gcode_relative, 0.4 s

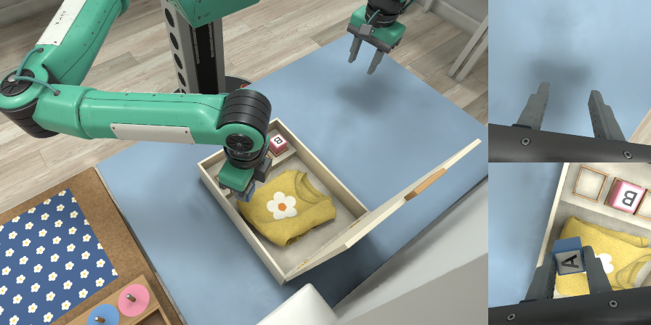R 627 -285 881, 0 1 -100, -50 87 1, 31. L 512 142 902, 0 0 -100, -98 -18 0, 46. Camera 882 -466 1474, -43 30 -85, 56 83 1

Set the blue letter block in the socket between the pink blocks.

T1 G91 G1 X-17.8 Y21.4 Z0.2 A-0.1 B-0.1 C14.8 S26.6
